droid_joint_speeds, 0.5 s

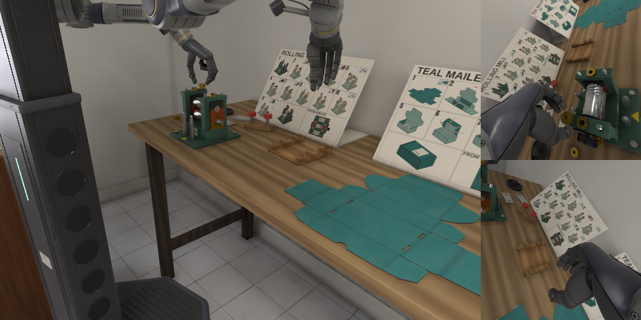R joints 106 99 -90 115 108 -50 -16, 375 -373 247, 0 0 -100, 94 35 0, 44, tips 15 17 124, 22 76 126, 4 76 126, -13 76 121, -27 78 109. L joints 48 84 -92 100 92 -53 -16, 470 90 185, 0 1 -100, -43 90 1, 31, tips 15 -23 125, 24 -70 126, 6 -70 125, -10 -41 65, -21 -39 59. Torso joints 589. Base. Camera -405 -717 411, 74 54 -41, 59 -81 0

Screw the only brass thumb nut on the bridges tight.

[0.00, 0.00, 0.00, 0.00, 0.00, 0.00, 0.00, 0.55, 0.000, 0.000, 0.000, 0.000, 0.000, 0.000, 0.000, 0.000, 0.000, 0.000, 0.000, 0.000, 0.000, 0.000, 0.000, -0.16, 0.16, -0.17, 0.40, -1.22, -0.26, 2.35, 0.68, 0.000, 0.000, 0.000, 0.000, 0.000, 0.000, 0.000, 0.000, 0.000, 0.000, 0.002, 0.001, 0.000, 0.000, 0.000, 0.001, 0.000, 0.000, 0.000]
